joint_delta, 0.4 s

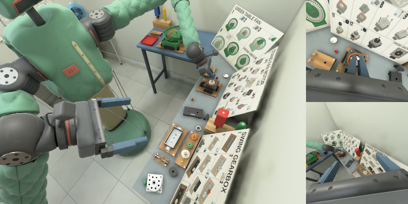R joints 59 34 -27 123 -100 78 6, 694 -61 524, 38 79 -48, 90 -43 0, 110. L joints 79 86 -100 127 -141 63 79, 641 523 120, 55 21 -81, 36 -93 0, 7. Torso joints 707. Camera 880 -112 824, -49 32 -81, 73 65 -18

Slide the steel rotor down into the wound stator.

L492498498498490496508493
